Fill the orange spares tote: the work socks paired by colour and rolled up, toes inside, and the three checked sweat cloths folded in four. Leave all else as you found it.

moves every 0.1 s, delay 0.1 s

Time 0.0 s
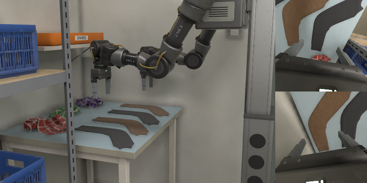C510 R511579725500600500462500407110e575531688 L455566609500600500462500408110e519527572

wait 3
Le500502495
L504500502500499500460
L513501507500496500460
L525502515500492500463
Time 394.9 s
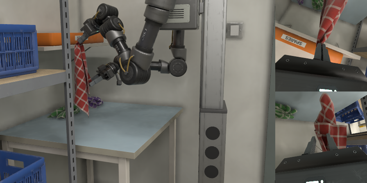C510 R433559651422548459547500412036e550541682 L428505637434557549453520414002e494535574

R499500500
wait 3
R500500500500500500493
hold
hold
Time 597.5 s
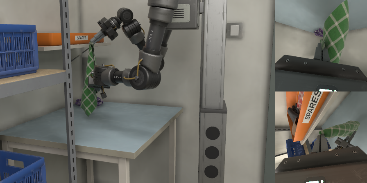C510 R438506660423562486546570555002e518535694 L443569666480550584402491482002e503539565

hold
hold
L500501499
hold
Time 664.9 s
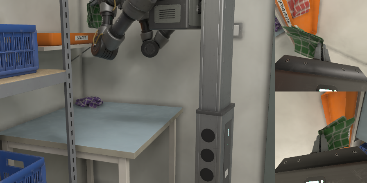C510 R447455704407531521528595484003e511513697 L434455683436531571472405517003e458508617

R466498527497501493500 L467499526496497494500
R466500528497502493500 L466500526496497494500
R467499528497502493500 L467500525496497494500
R467499527498501493500 L467499525496498494500
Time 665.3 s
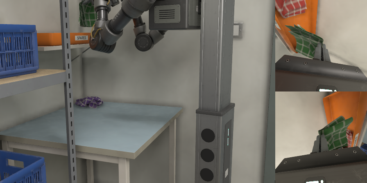C510 R433454715411541521537591480003e504504698 L421454693436540566464409520003e455501624

R467500527498500494500 L468500525497498494500
R466502527498500495500 L467502525498497495500
R466503527498500496500 L467503525498497496500
R466504527499499497500 L467504526498498497500
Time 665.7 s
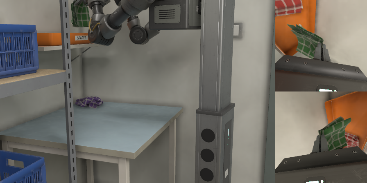C510 R420454725415548519544587477003e498495698 L409455703438548562456413523003e452492628

R466504527499499497500 L468504526499498498500
R468504527499499498500 L469504525499498498500
R473502522500499498500 L474503520499498498500
R480502517 L480503515
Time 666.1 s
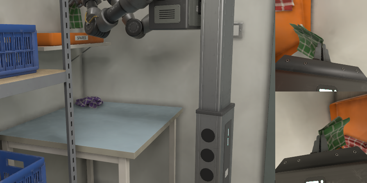C510 R407455735416552517548585476003e493487700 L396456713438551559452415524003e449483631

R487501511500500499500 L488502509500499499500
R493501506 L493500505
hold
R500500500
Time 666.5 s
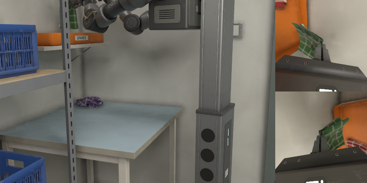C510 R402456739417553516549584477003e492483702 L391457717438552558451416523003e448480632

hold
hold
hold
R500500500
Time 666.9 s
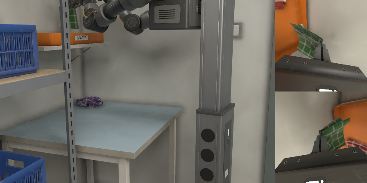C510 R402456739417553516549584477003e492483702 L391457717438552558451416523003e448480632

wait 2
L500500500
hold
R500501500 L500501500
R499505500500499499500 L500505500499499499500
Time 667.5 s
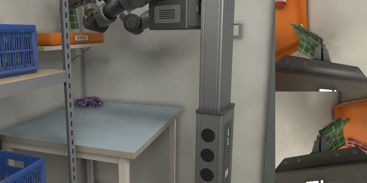C510 R402456739417553516549584477003e492483702 L391457717438552558451416523003e448480632

R499511501499499498500 L499511500499498498500
R498518501499499497500 L498518500498498498500
R496522502499499497500 L497522501498498497500
R493522503499499497500 L494523502498498497500
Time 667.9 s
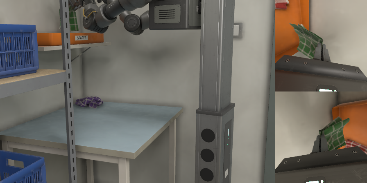C510 R402460740418555515551582476003e493484701 L391461717438554557449417523003e448481631

R491521504499500498500 L491521503
R488519505499501498500 L488519505499500498500
R488517505500501498500 L488517505
R495514502 L495515502499500499500
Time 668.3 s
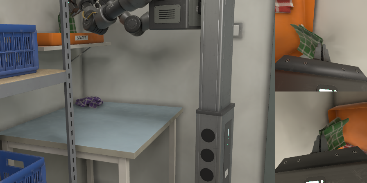C510 R398468741420558514554580475003e493486702 L388469718439557554446419524003e448483631

R504513499500501498500 L504514498499499499500
R514511495500501498500 L513511494499499498500
R519510492500501498500 L519509492498499498500
R522510491500501498500 L521510491498499498500
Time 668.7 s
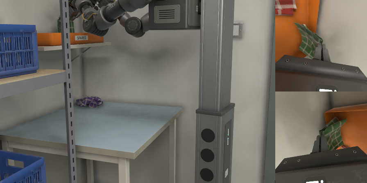C510 R399474741422561515556579475003e496490702 L389475717440560553444421525003e449486629

R520512492499501497500 L520512492498499498500
R518515493499501496500 L518516492498500497500
R516517493499500496500 L516518493499500497500
R516518493499500496500 L516519493499500496500
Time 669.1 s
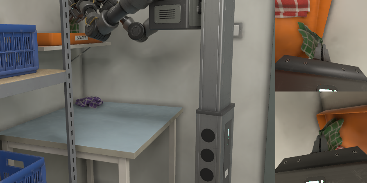C510 R407479738425564516559576473003e499497700 L396480714441563551441423527003e452493627

R515517494499500497500 L515518494498500497500
R512513495499501498500 L513513495498500497500
R509510496499501498500 L510510496
R506507498 L506506497
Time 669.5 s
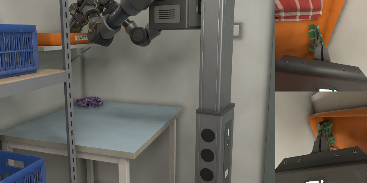C510 R412485736427566516561574472003e502502699 L402487712444566550438426528003e454497626

R503504499500500499500 L503504499
hold
hold
R501500500
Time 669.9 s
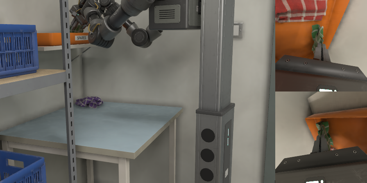C510 R413487735428567516562573472003e503503699 L403488712444566550438427528003e455498626

hold
hold
R498497500 L498497500
R496494501500500501500 L496494501
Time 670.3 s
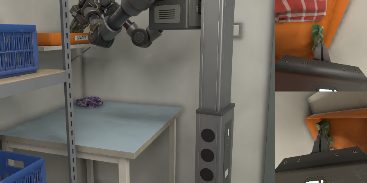C510 R414487735428567516562573472003e503503699 L403488712444566550438427528003e455498626

R493488503501499502500 L493489503501500501500
R491485504501499502500 L491485504501500502500
R489482504501499503500 L489481504501500503500
R488481504501500503500 L489480505501500503500
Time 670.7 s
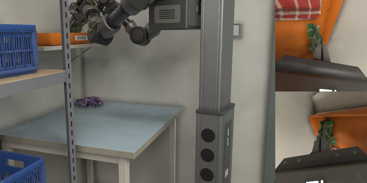C510 R410481737426565515560575473003e500498700 L399482713442564550440425527003e453494627

R488481504501500503500 L489481505502500503500
R488480505501500503500 L489481505502500503500
R489481505500499503500 L488481504502500503500
R488481505500498503500 L488480505502501503500
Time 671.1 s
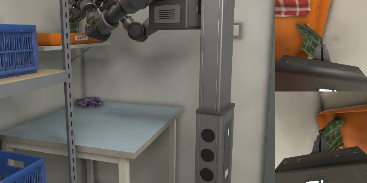C510 R405474738423562516557578474003e497493701 L395475715440561552443422526003e450489629

R488482504500498504500 L488481505502501503500
R488482504501499504500 L488481505502501503500
R487484505501499504500 L487483505
R485486506 L486486506501501502500
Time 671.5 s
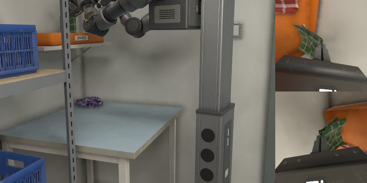C510 R400467740420558514554580476003e494487702 L390468717439558554446420524003e448483631

R486490506500499502500 L486490507501500502500
R488494505e495488500 L488495505501500502500
R491498504500500501500 L491497503
R494498502501500501500 L495499501
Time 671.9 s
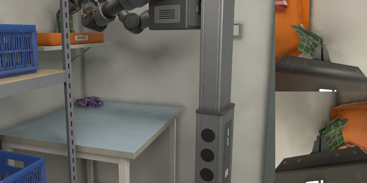C510 R396465742419557513553581476003e492482703 L385466719438556554448418524003e447479631

L497498501
hold
hold
hold
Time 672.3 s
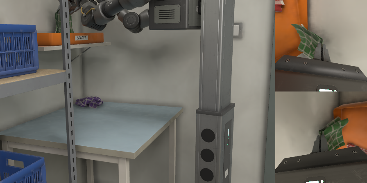C510 R395464743418556514552582477003e492481703 L384465720438556555448418524003e447478632

hold
hold
hold
hold
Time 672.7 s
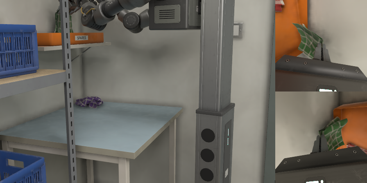C510 R395464743419556514552582477003e492481703 L384465720438556555448418524003e447478632

hold
hold
R499504500 L500504500
R498509500 L499509500
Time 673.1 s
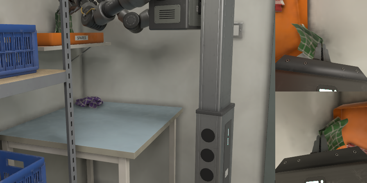C510 R395465743418556514552582477003e492481702 L384465720438556555448418524003e447478632

R497515501499500499500 L497516501500500499500
R496519501 L496520501
R498522501499501498500 L497523501499500498500
R501522500500502497500 L501523499499500498500
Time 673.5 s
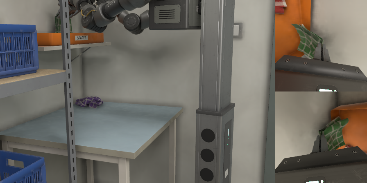C510 R393472743419558514554581476003e493484702 L383473720438557554446419524003e447481630

R508517497 L508517497499500498500
R515511494501501498500 L515512494499499498500
R520507492500501498500 L519507491498499498500
R522506492500501497500 L521506490498499498500
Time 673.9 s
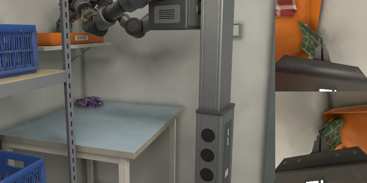C510 R398477741422560516556579475003e496490701 L387478718439560553444421525003e449486629

R522507492499501497500 L521506491
R521507492499500497500 L521508492499500498500
R519508492499500497500 L520509492498500497500
R519509491499500497500 L519509492498500496500
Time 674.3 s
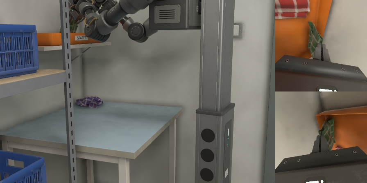C510 R406480738424563516558577474003e499496700 L396481715441562552442423526003e451492627

R519511492499501497500 L519510492498500497500
R518511493499501497500 L518512492499500497500
R515510494499500497500 L515511494499500497500
R511507495499500497500 L511509495
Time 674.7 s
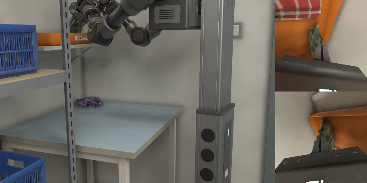C510 R412483736426566516561575472003e501501699 L402485712443565550439425528003e453496626

R507505497 L507505497
R504503498 L504503498499500499500
hold
L501500500
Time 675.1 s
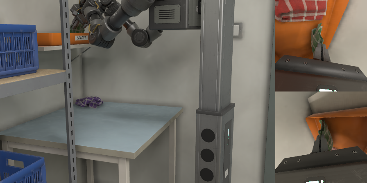C510 R415485734428567515562573472003e503503699 L404487711444567550438427528003e455498626

hold
hold
R500500500
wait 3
R504503499500500499500 L504502499
R507506497 L507506497500500499500
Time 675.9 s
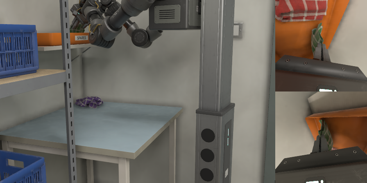C510 R415486734428567515562573472003e503503699 L405487711444567550438427528003e455499626

R512510495500501498500 L511510495499500498500
R515512494499501497500 L514513494499500497500
R516514494499501496500 L517515493499500497500
R515516494499500496500 L516517493498500497500
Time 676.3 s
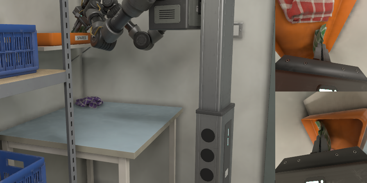C510 R421490732430570516564571470003e507508698 L410492709447569549436429529003e458503624

R513518494499500496500 L513519494498500496500
R510519496498500496500 L509520496498500496500
R507517497 L507517498499500497500
R505513498499500497500 L505513498499500498500
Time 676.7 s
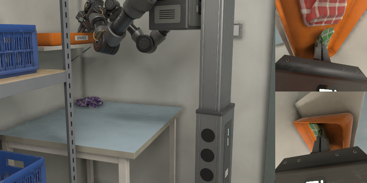C510 R424496731434573515567567469003e509511697 L414498707449572548433433531003e461506623

R503508498 L503509499499500498500
R502505499 L502505499
hold
hold
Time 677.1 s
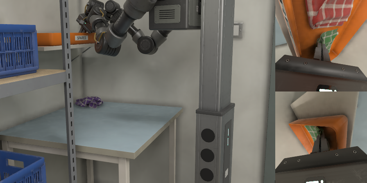C510 R426500730435575514569566469003e511513697 L415502707451573547431434531003e462508623

hold
R500499500500500500512 L500499500500500500512
R501498500 L501498500
R501498499500500501500 L501498499500500501500
R502497499 L502498499
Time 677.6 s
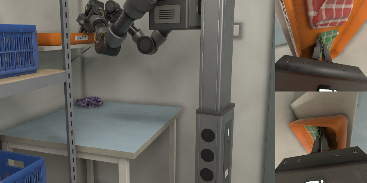C510 R426500730435575514569566469012e511513697 L415501707451573547431434531015e462508623

L501498499501500501500
R501498499501500501500 L501497499
hold
R501499500 L501499500
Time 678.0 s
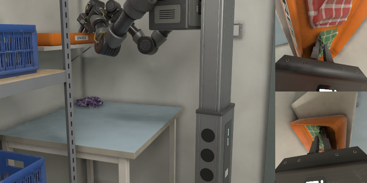C510 R426499730434574515568567470015e511513696 L415500706450572548432433531015e462508622

hold
hold
hold
R502496499 L503496499500500501500
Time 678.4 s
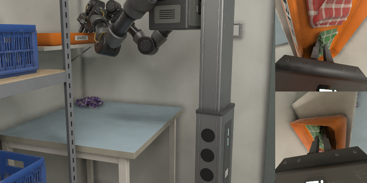C510 R426498730434573515568567470015e511513696 L416500706450572548432433531015e462508622

R506492497500500501500 L506492497
R510487495501500502500e503501502 L510487495501500502500
R514484494501500502500e504502502 L513484494501500503500
R515481494501500503500e503502502 L515481494501500503500
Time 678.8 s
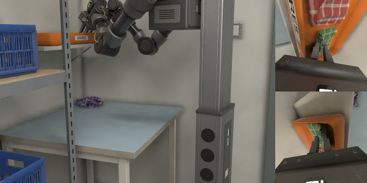C510 R430494728432572515566569470015e512513697 L419496705448571548434431530015e461508621

R515481494501500503500 L515481494501500503500e493497498
R512481495502500504500 L512480495502500504500e491495498
R508479497502500504500 L508479496502500505500
R504477498502500505500 L504476498503500505500
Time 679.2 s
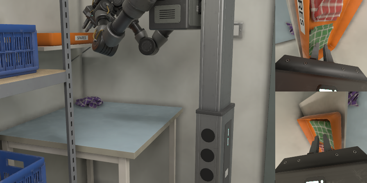C510 R435487727429568517563573472015e512514697 L424488703444567550438427528015e458506621

R501475499502500506500 L501475500503500505500
R499475500503500506500 L499474500503500505500
R499475501503500506500 L499475500502500506500
R499479501502500505500 L499479501502500505500
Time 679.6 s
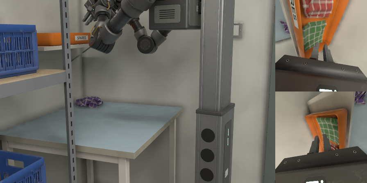C510 R435478726424562519557578474015e511512698 L424479703440561552442422526015e456503621

R499484500502500504500 L500484501502500504500
R499490500 L500490500
R500494500 L500494500
L500497500500500501500
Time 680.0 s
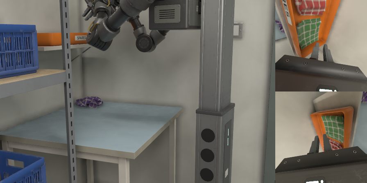C510 R434472727422559520554581476015e509509699 L424474703438558553446419524015e453500622

hold
hold
hold
R504502497501501501519 L504501494504500499521
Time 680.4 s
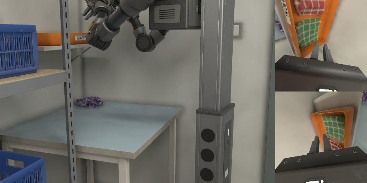C510 R434472727422559520554581476015e509509699 L424473703437557553447419524015e452499622

R509504495502502502500 L508503487508501498500
R516507492503504503500 L514506479513502498500
R521509488504505504500 L518508473516502497500
R523510487505506504500 L520508470518502497500
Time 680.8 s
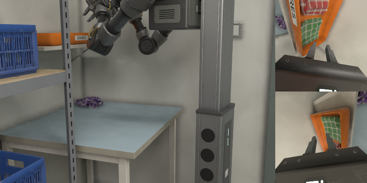C510 R440475724421555526550583476034e515515703 L428475696440550562445418513036e455509614

R523512487504505504500 L520509470517502496500
R520520489502502501500 L516519469511501494500
R517528490499499498500 L512529468504499492500
R516533490497497496500 L509537467498498490500
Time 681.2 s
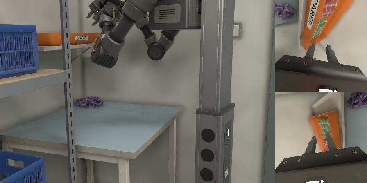C510 R448482719421552531547585477034e527522708 L435482684444544571439421500036e462522600

R515535489497496495500 L508539466495497489500e523522475
R515536490497496494500 L509540466494497488500e524520476
R515537491497496494500 L509540466494496489500e523519474
R513539492497497494500 L508541469495496489500e524518473
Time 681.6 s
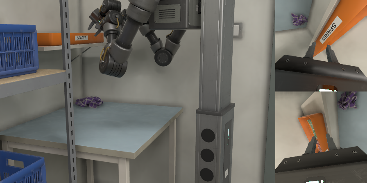C510 R454496716423559525554581476034e536530699 L438498670449556565427431502036e473530591

R509542494498497493500 L508541473496495490500e521515470
R505547497500497491500 L509542477497494491500
R502551498500496490500 L509543481497493491500
R501553498501496490500 L509543482498493491500
